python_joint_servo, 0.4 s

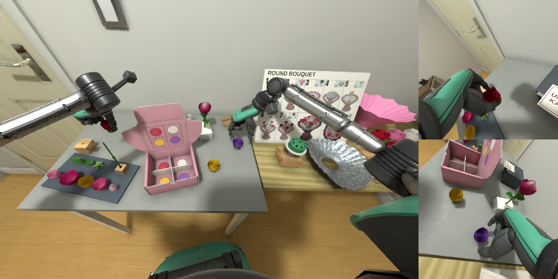R joints 55 57 -46 95 88 -78 -33, 499 -249 74, -18 -10 -98, 46 87 -17, 38, tips 15 10 124, 15 83 126, 6 44 74, -10 40 66, -21 39 60. L joints 81 45 -74 106 30 -105 104, 580 232 153, 20 8 -98, -59 -78 -19, 16, tips 15 -24 125, 15 -66 126, 7 -43 71, -10 -41 63, -21 -39 58. Torso joints 220. Base. Camera 148 -20 488, 64 -18 -75, -23 -97 3
right.servo_j([0.968, 1.000, -0.800, 1.660, 1.544, -1.356, -0.570])
right.gripper.move(0.038)
right.move_thumb(0.015, 0.010, 0.124)
right.move_index(0.015, 0.083, 0.126)
right.move_middle(0.006, 0.044, 0.074)
right.move_ring(-0.010, 0.040, 0.066)
right.move_little(-0.021, 0.039, 0.060)
left.servo_j([1.407, 0.781, -1.295, 1.845, 0.528, -1.834, 1.807])
left.gripper.move(0.016)
left.move_thumb(0.015, -0.024, 0.125)
left.move_index(0.015, -0.066, 0.126)
left.move_middle(0.007, -0.043, 0.071)
left.move_ring(-0.010, -0.041, 0.063)
left.move_little(-0.021, -0.039, 0.058)
torso.move(0.220)
base.move(0.000, 0.000, 0.000)

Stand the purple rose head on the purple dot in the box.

right.servo_j([0.988, 1.009, -0.832, 1.653, 1.554, -1.340, -0.571])
right.move_ring(-0.010, 0.041, 0.066)
right.move_little(-0.020, 0.039, 0.060)
left.servo_j([1.656, 0.834, -1.411, 2.109, 0.780, -2.027, 1.981])
left.gripper.move(0.012)
left.move_thumb(0.015, -0.027, 0.124)
left.move_index(0.015, -0.064, 0.125)
left.move_middle(0.006, -0.043, 0.072)
left.move_ring(-0.010, -0.041, 0.064)
